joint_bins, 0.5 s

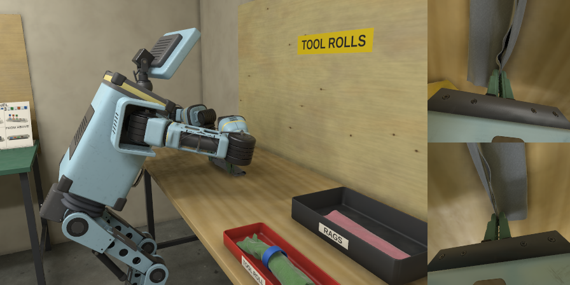R joints 106 34 -80 114 75 -93 -12, 466 -110 27, 8 4 -100, 100 1 9, 4. L joints 106 32 -81 114 75 -94 -11, 462 104 26, 8 -2 -100, -100 0 -8, 4. Torso joints 347. Base. Camera -137 -1403 501, 37 90 -24, 92 -38 -2

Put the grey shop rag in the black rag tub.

141 133 141 131 132 122 124 0 142 125 140 125 130 122 125 0 128 128 128 128
